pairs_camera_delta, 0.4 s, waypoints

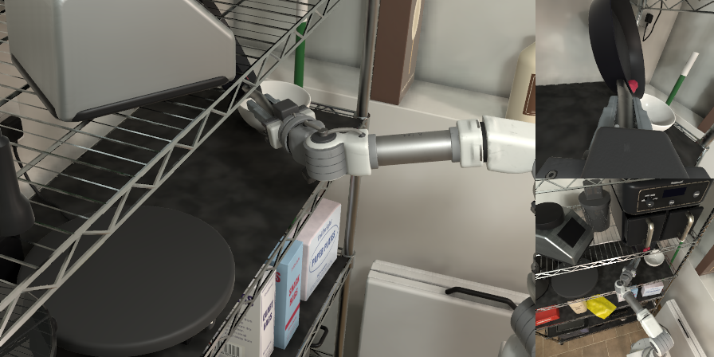R -13 -133 1379, -42 -40 81, 89 -37 27, 21. Camera 801, 2 -83 -56

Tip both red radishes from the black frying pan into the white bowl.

position x=+34 y=+0 z=+11 rotation rx=-2.8 ry=-14.6 rz=+10.8 grip=-20
